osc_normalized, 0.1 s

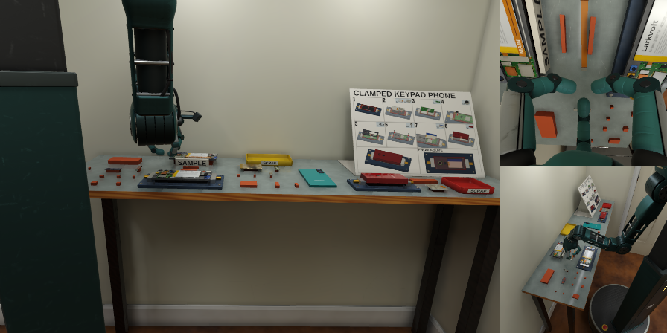R 272 346 54, 1 1 -100, -91 -40 -1, 23, tips 0 -20 136, 18 10 136, -17 10 137. Base. Camera -163 -530 296, 64 72 -28, 75 -66 3

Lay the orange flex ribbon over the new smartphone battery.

[0.000, 0.001, -0.063, 0.000, 0.000, 0.000, 0.68, 0.000, 0.000, 0.000, 0.000, 0.000, 0.000, 0.000, 0.000, 0.000, 0.000, 0.000, 0.000]
